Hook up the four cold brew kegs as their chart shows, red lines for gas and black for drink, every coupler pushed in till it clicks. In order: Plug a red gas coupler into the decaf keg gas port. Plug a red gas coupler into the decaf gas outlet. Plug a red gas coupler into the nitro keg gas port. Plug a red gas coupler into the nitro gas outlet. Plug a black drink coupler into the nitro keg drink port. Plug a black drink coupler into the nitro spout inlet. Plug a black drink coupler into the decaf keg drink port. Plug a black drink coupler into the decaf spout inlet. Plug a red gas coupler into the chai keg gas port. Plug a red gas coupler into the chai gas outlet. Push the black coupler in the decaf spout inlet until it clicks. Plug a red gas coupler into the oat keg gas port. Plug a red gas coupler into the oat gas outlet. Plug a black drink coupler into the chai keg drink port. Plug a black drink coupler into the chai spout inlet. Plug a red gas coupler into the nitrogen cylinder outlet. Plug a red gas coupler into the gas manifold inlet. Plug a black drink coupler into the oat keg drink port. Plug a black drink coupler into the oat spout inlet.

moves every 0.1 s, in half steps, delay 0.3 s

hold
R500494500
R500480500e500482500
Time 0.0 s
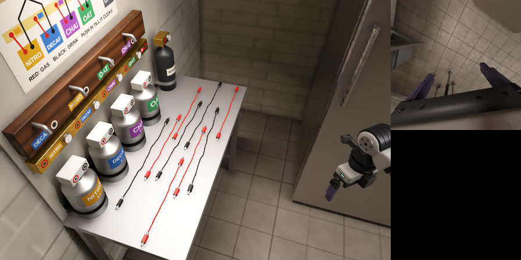C547 R603697366501600500592499538110e629666284

R500466500e500466500
R500460500e500456500
R500468500e500466500
hold
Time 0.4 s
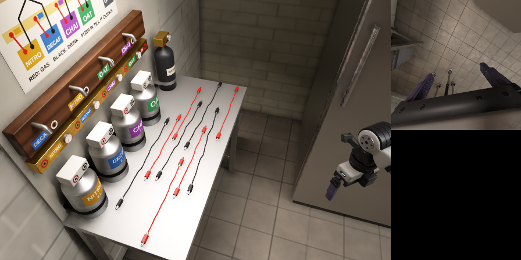C547 R603693366501600500592499538110e629662284

hold
hold
hold
B501498501
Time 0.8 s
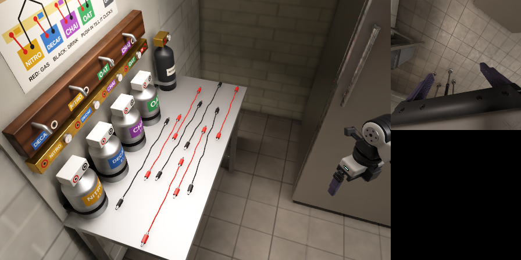C547 R603689366501600500592499538110e629658284

B502495503
B504492505
B505490507
B506487508
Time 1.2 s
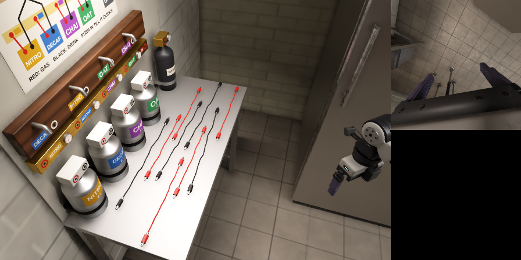C547 R603689367501600500592499539110e629658285

B507485510
B508482511
B509480513
R500500500 B510477514
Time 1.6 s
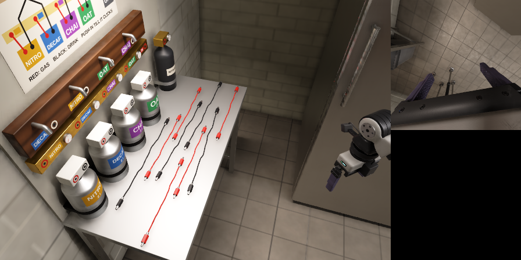C547 R602689371501600500591499541110e631658290

B511475516
B513473517
B514471519
B515469520
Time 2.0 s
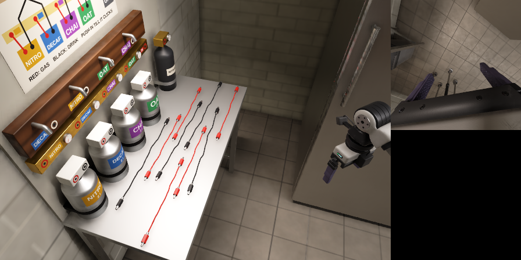C547 R602689379501600500590499544110e633658299

B515467522
B516465523
B518463524
B519461525
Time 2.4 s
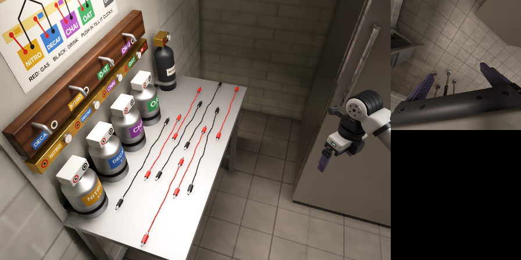C547 R600689391501600500587499549110e636658312

B519460526
B520458527
B520457527
B521455528
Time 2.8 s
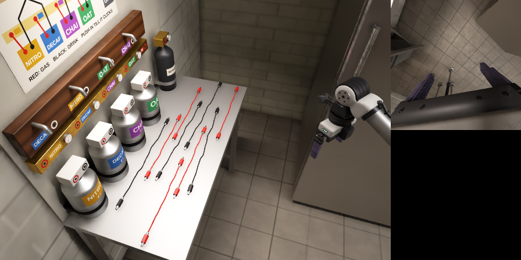C547 R597689405501600500583499555110e638658329

B522455529
B523454530
B523453531
B523452531
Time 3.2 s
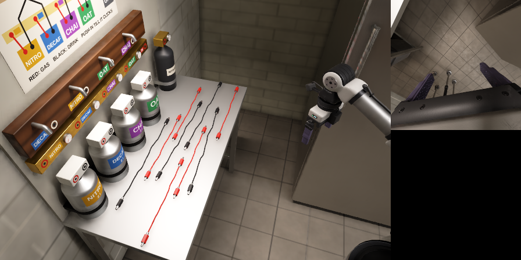C547 R593689421501600500579499561110e640658349

B523451532
B524451532
B524450532
B524450532
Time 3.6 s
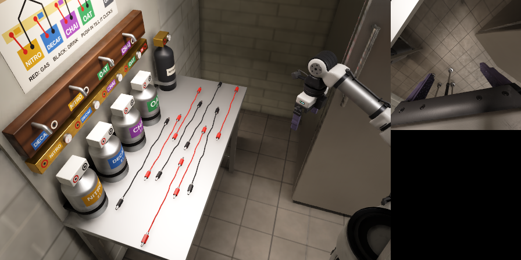C547 R586689438501600500573499568110e639658370

B524450532
B524451532
B524451532
B523451532
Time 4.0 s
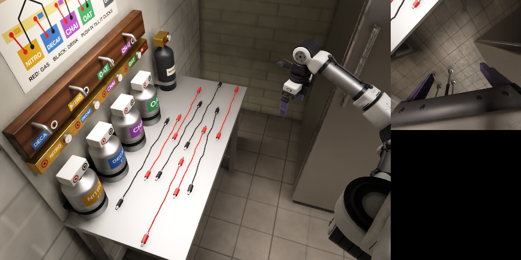C547 R578689456501600500567499574110e637658392

B523451531
B523452531
B523453530
B522454530
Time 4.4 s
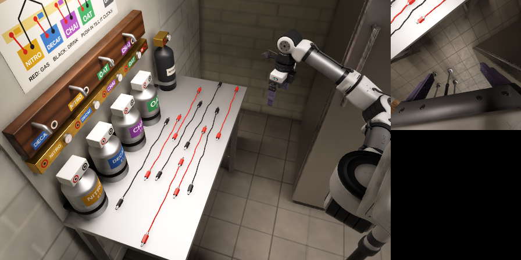C547 R569689472501600500560499580110e633658414

B522454529
B521455529
B521457528
B520459527
